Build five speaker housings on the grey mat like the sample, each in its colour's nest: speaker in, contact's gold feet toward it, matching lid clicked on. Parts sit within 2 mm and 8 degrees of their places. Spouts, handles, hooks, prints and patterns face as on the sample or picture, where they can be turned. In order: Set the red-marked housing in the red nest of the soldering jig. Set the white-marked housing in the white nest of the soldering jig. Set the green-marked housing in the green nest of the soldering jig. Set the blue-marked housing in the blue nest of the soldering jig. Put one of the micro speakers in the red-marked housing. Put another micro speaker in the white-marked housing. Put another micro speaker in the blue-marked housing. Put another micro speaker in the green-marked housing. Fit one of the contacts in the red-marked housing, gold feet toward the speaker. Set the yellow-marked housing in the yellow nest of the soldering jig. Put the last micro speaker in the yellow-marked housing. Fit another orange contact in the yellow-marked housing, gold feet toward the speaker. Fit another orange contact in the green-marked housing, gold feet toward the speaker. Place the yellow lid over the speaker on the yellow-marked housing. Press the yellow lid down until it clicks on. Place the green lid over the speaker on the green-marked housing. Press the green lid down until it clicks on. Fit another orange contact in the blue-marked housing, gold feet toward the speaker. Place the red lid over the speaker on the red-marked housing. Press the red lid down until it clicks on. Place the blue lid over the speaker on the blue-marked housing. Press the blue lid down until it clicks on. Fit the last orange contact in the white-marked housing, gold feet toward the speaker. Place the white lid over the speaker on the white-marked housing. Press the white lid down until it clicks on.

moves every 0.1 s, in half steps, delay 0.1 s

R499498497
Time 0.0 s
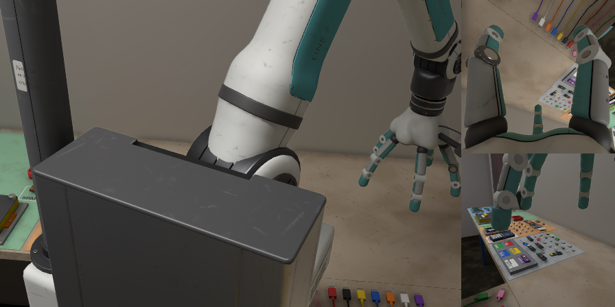C532 R592645460500600500409500542158t500410647i585472647m553573647r447573647l415472647e536515408

Ri502499499l498499499
Ri510497495l490497495
Ri519494489l481494489
Ri518494489l482494489
Ri516495489l484495489
Ri512496491l488496491
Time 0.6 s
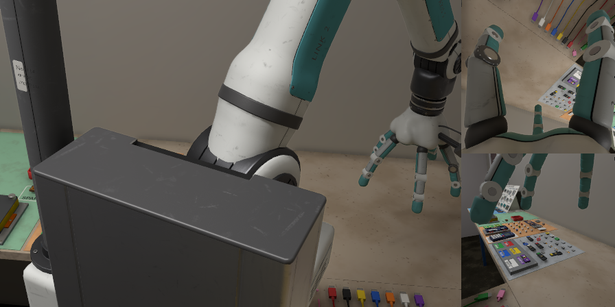C532 R592645460500600500409500542158t500410647i603466637m553573647r447573647l397466637e536515408

hold
hold
hold
B499503500
B497510500
B494520500
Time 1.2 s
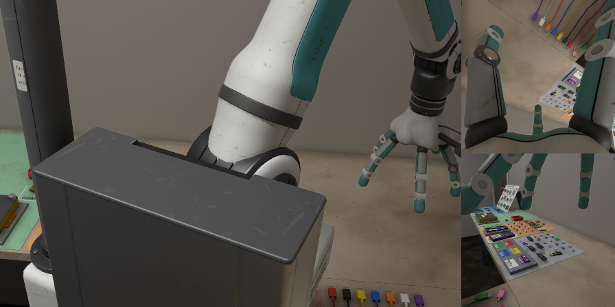C532 R592645460500600500409500542158t500410647i613463629m553573647r447573647l387463629e536515408

B491529499
B488538499
B486544499
B484549499
B483552499
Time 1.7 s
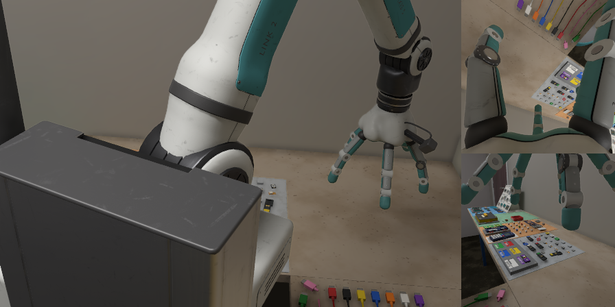C532 R575645462500600500410500543158t500410647i613463629m553573647r447573647l387463629e518515410

B483554499
B484553499
B485550499
B486545500
B487539500
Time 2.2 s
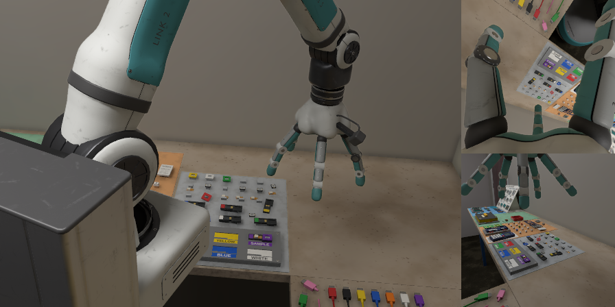C532 R545645466500600500410500543158t500410647i613463629m553573647r447573647l387463629e489515414

B490531499
B493522499
B496513500
hold
hold
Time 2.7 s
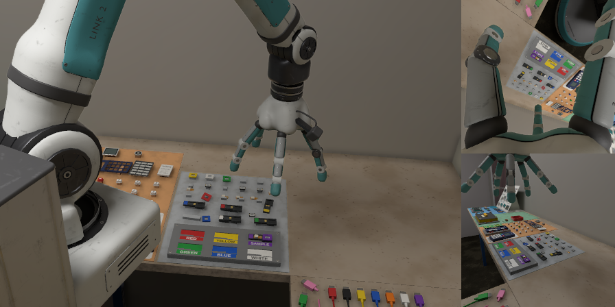C532 R530645468500600500410500543158t500410647i613463629m553573647r447573647l387463629e473515416

hold
hold
hold
hold
hold
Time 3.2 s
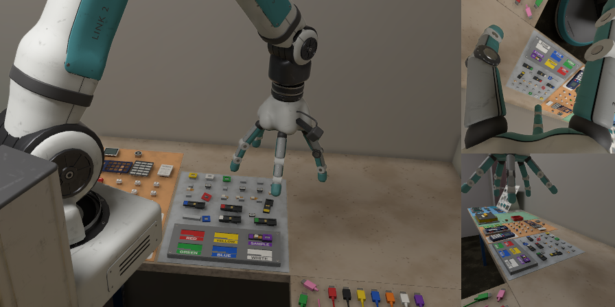C532 R530645468500600500410500543158t500410647i613463629m553573647r447573647l387463629e473515416

hold
R497502498500502500500t500503500m498498500r502498500
R494504498500506500500t500506500m496495500r504495500
R488508500500512500500t500509500m495493500r505493500
R486510500500516500500t500510500m494492500r506492500
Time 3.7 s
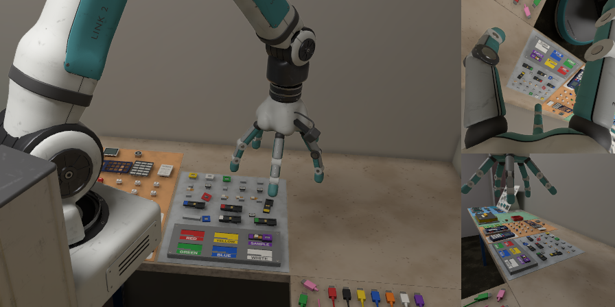C532 R529646468500600500411500546154t500415647i613463629m550569647r450569647l387463629e473515416

R486512500500516500500t500510500m494492500r506492500
R486514500502516501500t500507500m494491500r506491500
R484514502502518501500t500505500m494491500r506491500
R484512502500518500500t500505500m494491500r506491500
R484512499500516500500t500506500m494491500r506491500
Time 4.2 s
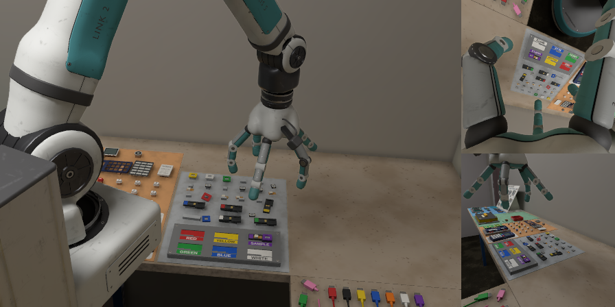C532 R525649469500600500420500560125t500427647i613463629m541556647r459556647l387463629e473516418

R484514499500516500500t500507500m494492500r506492500
R484514502500516500500t500508500m497497500r503497500
R484514502500516500500t500508500m498497500r502497500
R486512500500518500500t500499500
R486512500501518498500t500507500i498501502m493490499r507490499l502501502
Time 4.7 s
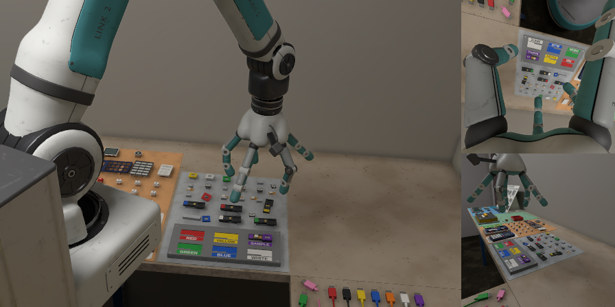C532 R521654470500600500430500571104t500438647i613463629m535548647r465548647l387463629e473516420

R484512502500516500500t500499500i500500499m499499500r501499500l500500499
R484512502500516500500t500503500i500500499m501501500r499501500l500500499
R486514503500516500500t500502499i501500499l499500499
R486514500502516501500
R488510500502512501500t500502500i501500500l499500500
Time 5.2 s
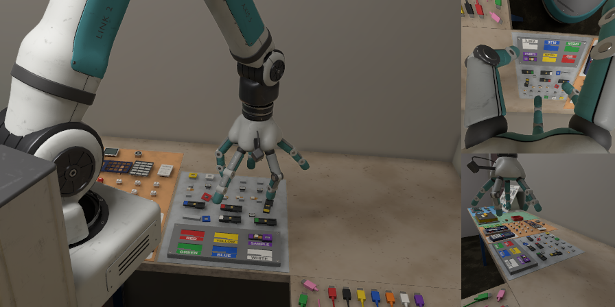C532 R517658471500600500442500582099t500441647i613463629m534546647r466546647l387463629e473517422

R492504497500508500500
R497502498500504500500
R498500499
hold
hold
hold
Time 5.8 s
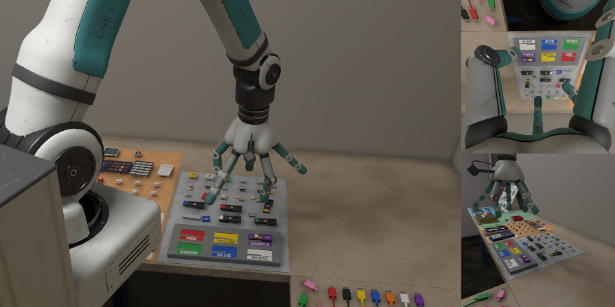C532 R515659471500600500447500585099t500442647i613463629m534546647r466546647l387463629e473518422

hold
R500496496
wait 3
R499500497
R499508497e500510500
R499524497e500526500
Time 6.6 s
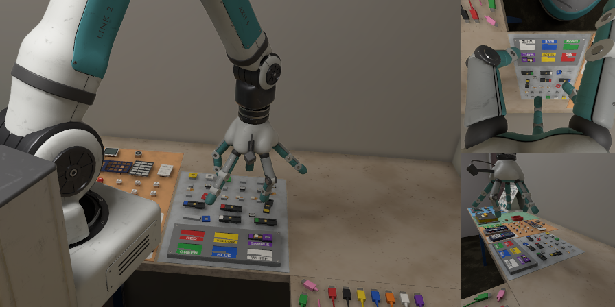C532 R516659471500600500447500585099t500442647i613463629m534546647r466546647l387463629e473517422

R501540498e502540501
R501546498e502546504
R499544497e502544501
R499536497e497540498
R499520497e494528494
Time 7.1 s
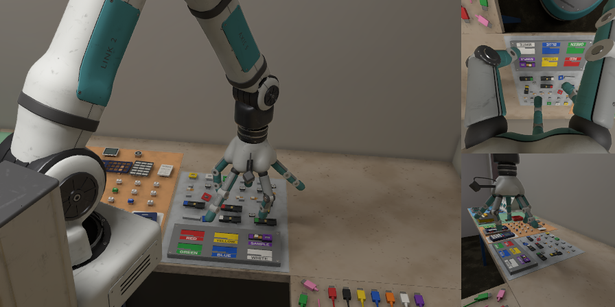C532 R516670471500600500447500585099t500442647i613463629m534546647r466546647l387463629e474527423

hold
hold
hold
hold
hold
